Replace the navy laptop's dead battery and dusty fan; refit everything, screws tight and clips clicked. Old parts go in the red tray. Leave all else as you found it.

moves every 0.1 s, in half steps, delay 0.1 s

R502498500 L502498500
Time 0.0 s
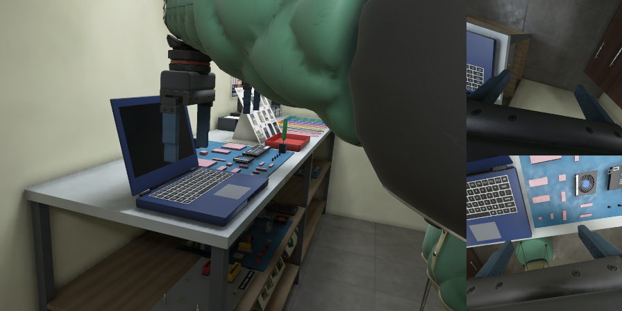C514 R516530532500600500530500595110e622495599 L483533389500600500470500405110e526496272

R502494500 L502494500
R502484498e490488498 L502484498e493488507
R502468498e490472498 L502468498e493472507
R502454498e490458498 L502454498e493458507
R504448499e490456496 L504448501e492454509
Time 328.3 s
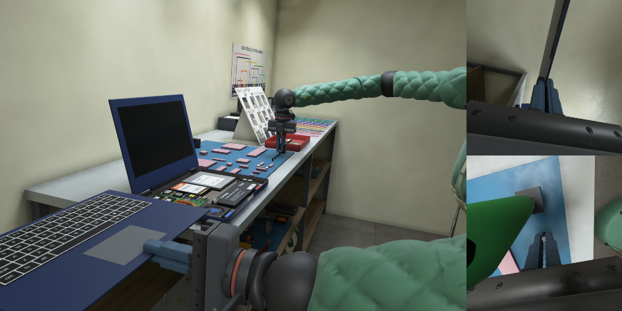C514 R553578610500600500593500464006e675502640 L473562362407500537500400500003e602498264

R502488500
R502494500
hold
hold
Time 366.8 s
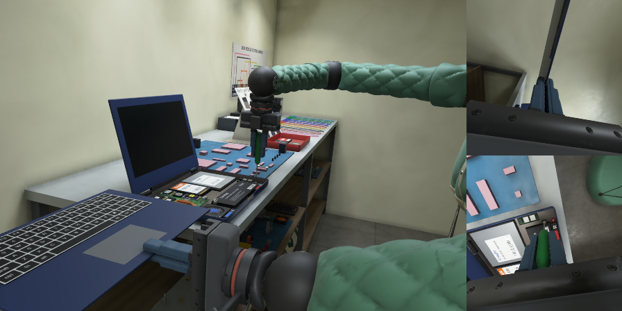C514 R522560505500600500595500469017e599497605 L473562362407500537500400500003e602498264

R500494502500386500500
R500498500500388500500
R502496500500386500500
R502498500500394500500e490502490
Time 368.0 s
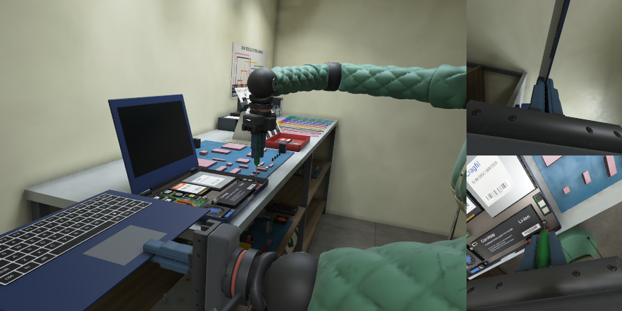C514 R521561505501600501570499571017e598498604 L473562362407500537500400500003e602499264

R504508501500616502500e496508497
R504508501498614502500e495506495
R504508501498614502500e493506493
R504508501500616500500e496508497
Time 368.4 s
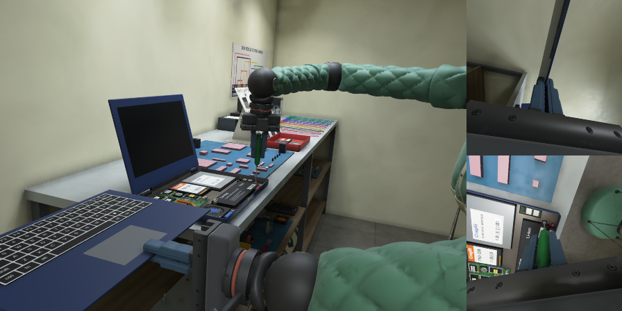C514 R522561505500600500600500499017e599498605 L473562362407500537500400500003e602499264

R504508501500616500500e493510495 Le489504506
R504508499500616502500e496510497
R504508501500616502500e495506495 Le485500504
R504508501500614502500e491510492
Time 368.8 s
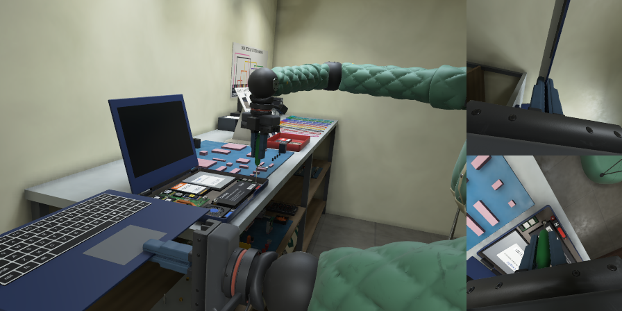C514 R522561505500600501568500427017e599497605 L473562362407500537500400500003e602499264

R504508499500616500500e493508495 Le487500504
R504508499498614500500e495508495
R502508498500614500500
R502508498500614500500
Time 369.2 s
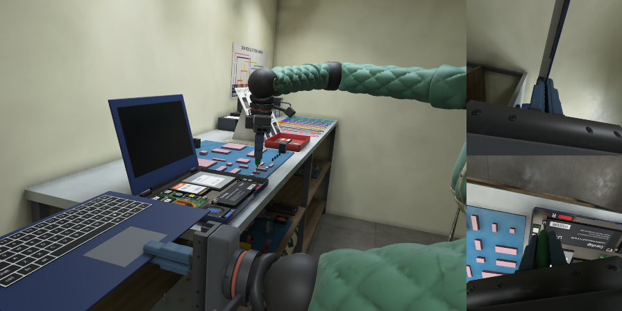C514 R522561504500600500495500400017e599497605 L473562362407501537499400500003e602499264

R504508501500598502500
R504508501498568502500
R504508501498548500500
R502508500500542500500
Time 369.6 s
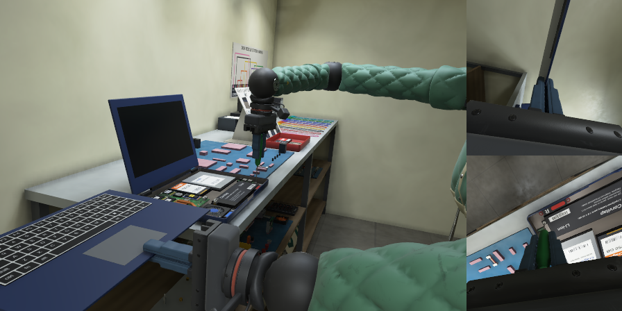C514 R522561504500600500440500420017e599497605 L473562362407500537500400500003e602499264

R502508500500540500500
R504508501500540500500
R504508501500542500500
R502498502500494500500
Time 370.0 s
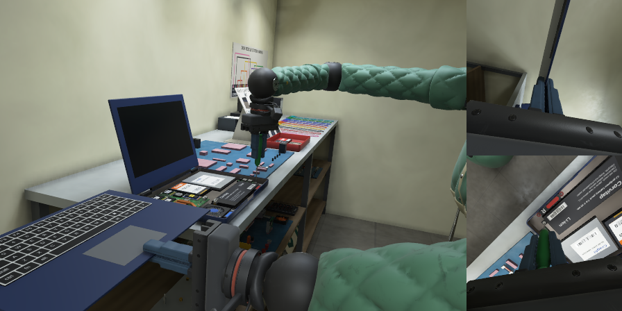C514 R522561504500600500420500440017e599498604 L473562362407500537500400500003e602499264

hold
hold
R504498501 L504494501
hold
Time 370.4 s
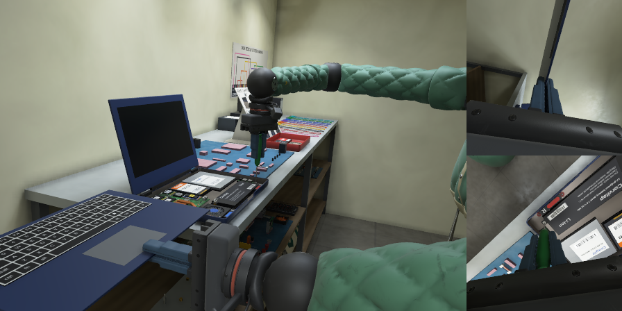C514 R522561504501600500424501435017e599498604 L473562362407500537500400500003e603499264

R504496501
R504490501
R504484501500494502500
R501480496500456502500
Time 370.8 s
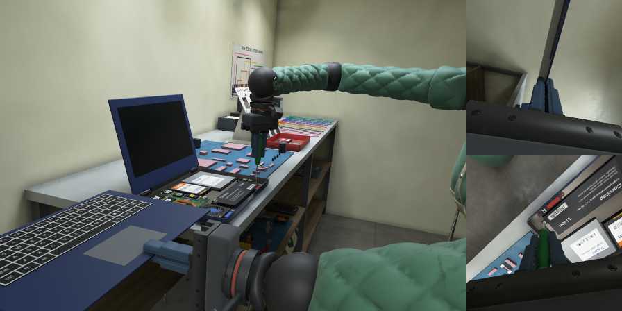C514 R522560504500600500424501435017e599498605 L473562362407500537500400500003e603499264

R497480491500414502500
R491486482500392502500e479500480
R484492475500386500500e474502475
R480496466500388500500e465506466
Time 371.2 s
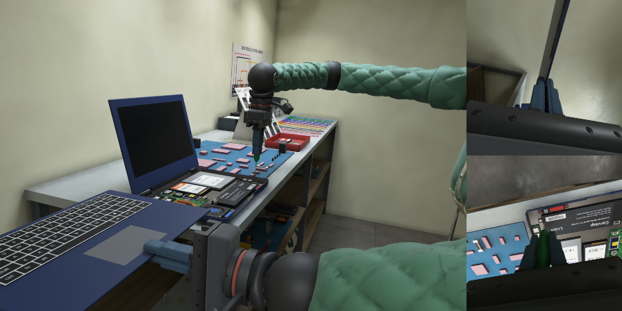C514 R520557502499600500475500403017e597497603 L473562362407500537500400500003e603499264

R477498459500388500500e459510458 Le487504504
R472496452500386500500e454508451
R470498448500386500500e452508447
R467500444498388500500e451514443
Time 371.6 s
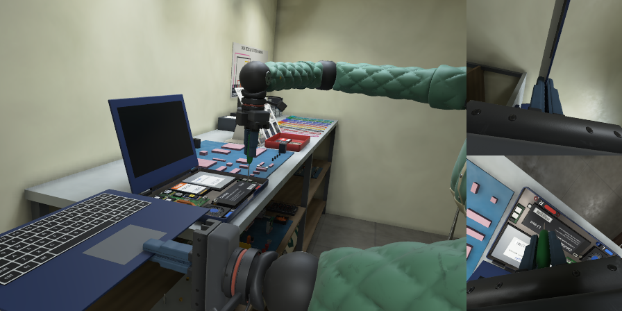C514 R514557493500600500554500416017e590497596 L473562362407500537500400500003e603499264

R464496441498390502500e450514438
R464496441500388502500e451510435 Le487504502
R464500439500386502500e451508431
R464498441500386500500 Le491512503
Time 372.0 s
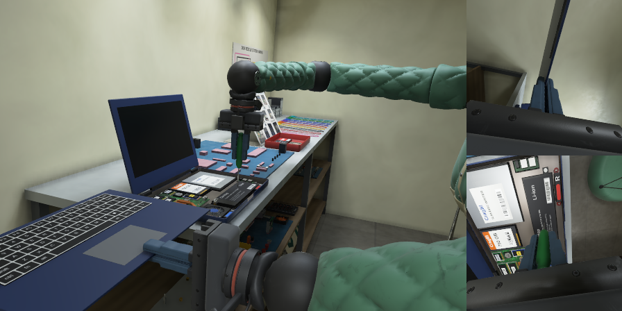C514 R506557480501600500598499480017e581498585 L473562362407500537500400500003e602499264

R465494443500388500500
R467492445500386502500
R472502448498386502500
R473496455498388502500
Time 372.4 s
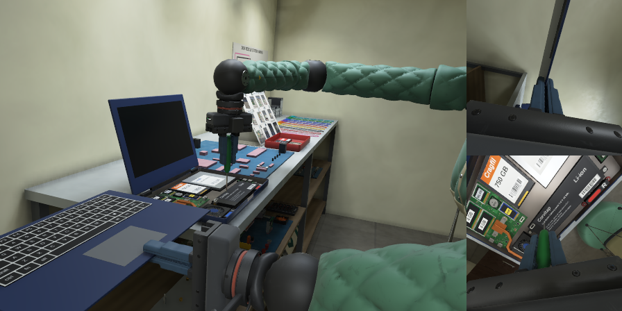C514 R499557468501600500582499558017e573498573 L473562362407500537500400500003e603499264

R476498461500386500500
R481500468502388500500
R490500476500386500500
R495500485500386502500
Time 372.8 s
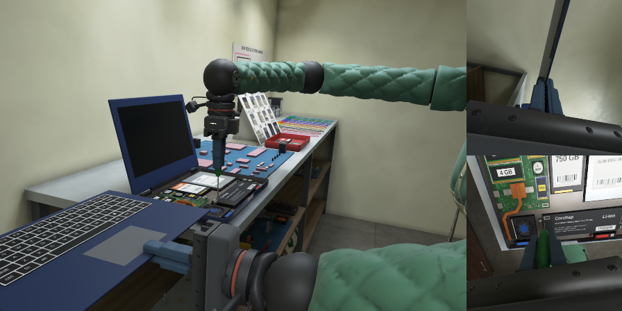C514 R494558460501600501515499599017e568499563 L473562362407500537500400500003e603499264

R499500494500386502500
R500500498500390500500
R502498502500428500500
hold
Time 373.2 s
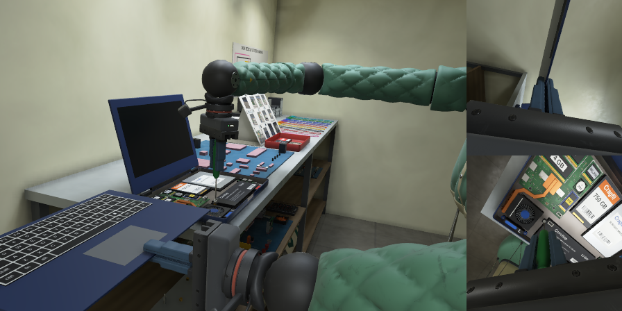C514 R493558459500600501441500581017e567500561 L473562362407500537500400500003e603499264

hold
R504496501500500500500
R504498501500498500500
R502500500500490500500
R502502500500484500500
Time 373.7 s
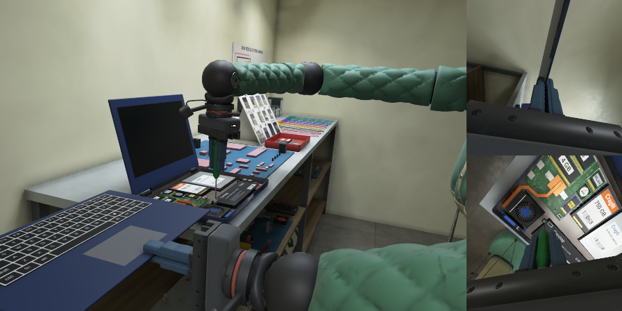C514 R493559459500600501436499577017e567500561 L473562362407500537500400500003e603499264

R502502500500486500500
R502502502
R502504502
R504504503498504500500
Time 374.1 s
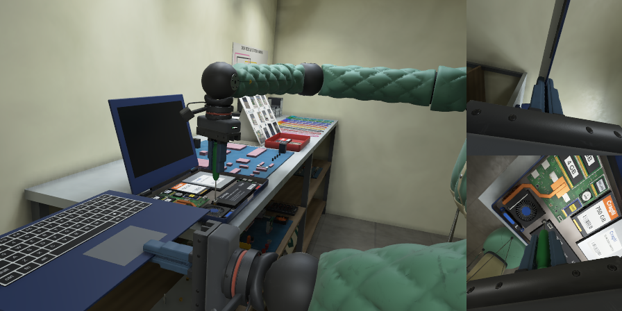C514 R493560459500600501430499571017e567501561 L473562362407500537500400500003e603499264

R504502501500540500500
R504500503500582500500
R504500503500608500500
R504500503500612500500
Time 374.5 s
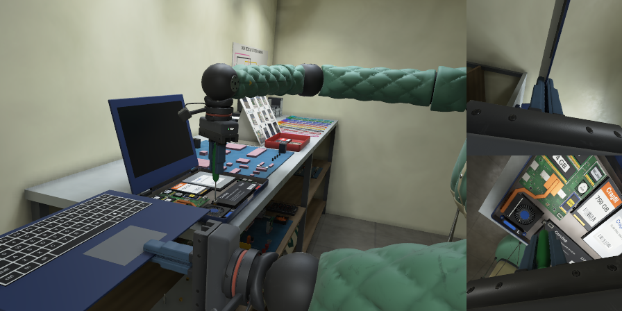C514 R493560459500600501452500588017e567502561 L473562362407500537500400500003e603499264

R504500501500614500500
R504500501500614498500
R504500501500612498500
R504500501500614500500
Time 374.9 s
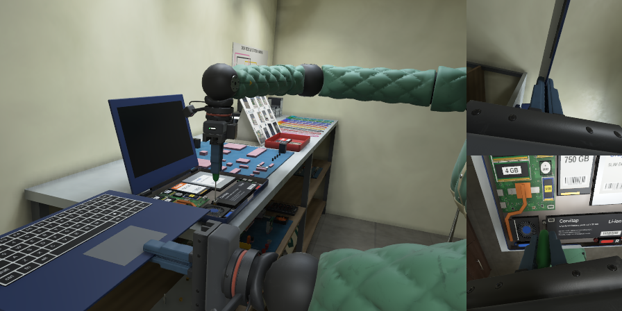C514 R493560459500600500530500596017e568502562 L473562362407500537500400500003e603499264

R506500501500614500500
R506500501500614500500
R504500501500614500500
R504500501500612500500
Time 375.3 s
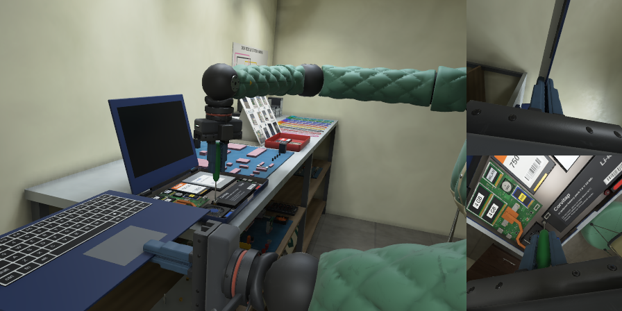C514 R493560459500600500590500544017e568502562 L473562362407500537500400500003e603499264

R504500499498614500500
R504500499500614500500
R504500499500614500500e494500487
R504500499500614500500
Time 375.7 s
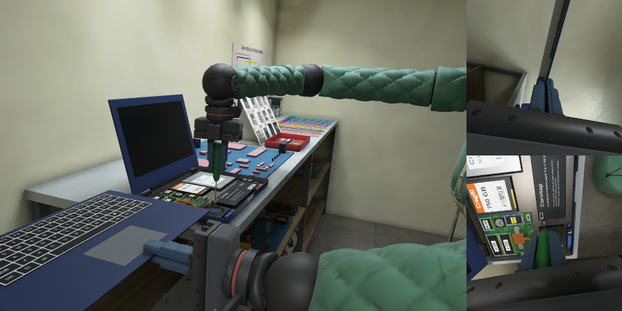C514 R493560459500600500594500466017e568502562 L473562362407500537500400500003e603499264

R504500499498614500500
R504500499500612500500
R504500499500614500500
R502500498500614500500
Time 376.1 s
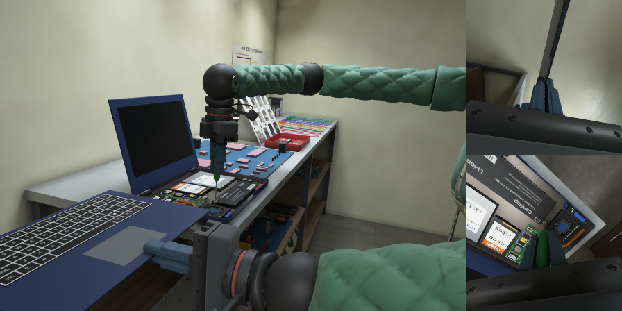C514 R493560459500600500540500408017e568501562 L473562362407500537500400500003e603499264

R502500498500614502500
R502500498500612502500
R502500500500614502500
R502500500498614502500
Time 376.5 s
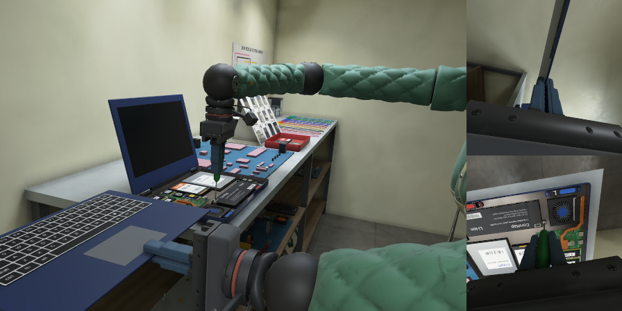C514 R493560459500600501462500408017e567500562 L473562362407500537500400500003e603499264

R502500500498614502500
R502500500500612500500
R500500500500614500500e493500484 Le487508506
R502500500500614500500
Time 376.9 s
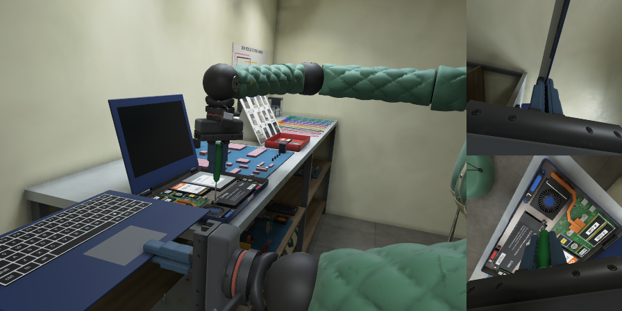C514 R493560459500600500407500464017e567501562 L473562362407500537500400500003e603499264

R502500500500598500500
R502500500500556502500
R502500500500518500500
hold
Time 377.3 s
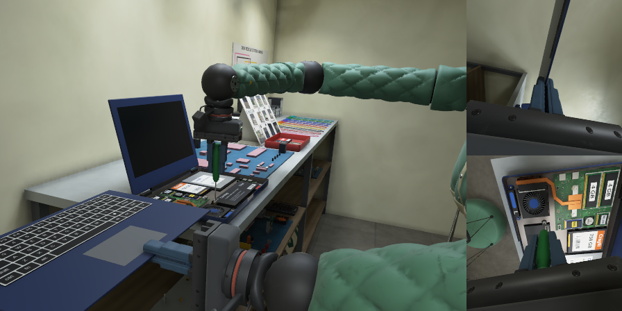C514 R493560458500600501404500527017e567499561 L473562362407500537500400500003e603499264

hold
R504496503
R504492503500492502500
R504490501500456502500
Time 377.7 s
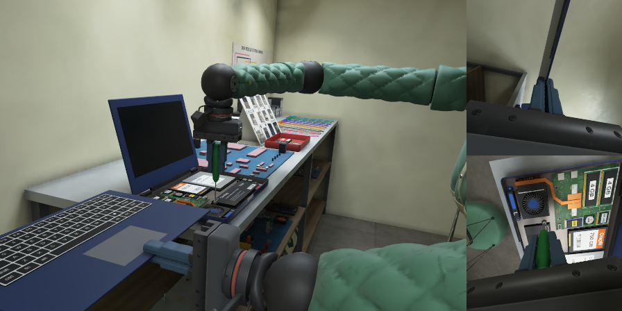C514 R493560459500600501404500528017e567499561 L473562362407500537500400500003e603499264

R504492501500414500500
R504496501500392500500
R504498501500390500500
R504498501500388500500
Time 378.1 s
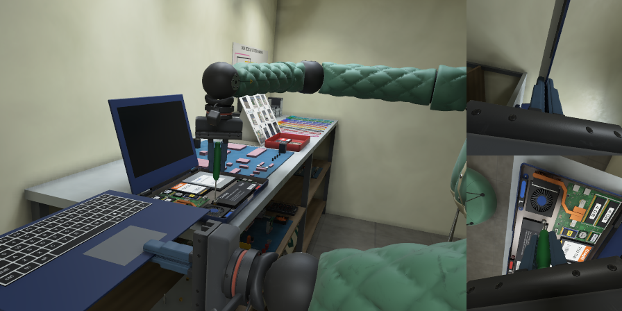C514 R493560459500600501402500478017e567499561 L473562362407500537500400500003e603499264

R504496501500386500500
R504496501500386500500
R504496503500388500500
R504496503500388500500
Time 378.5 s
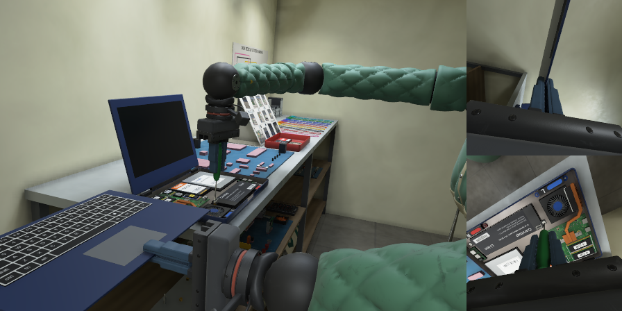C514 R493560458500600500449500414017e567500562 L473562362407500537500400500003e603499264

R504496503498388500500
R504496501498388500500
R502496500500386502500
R502496500500386502500
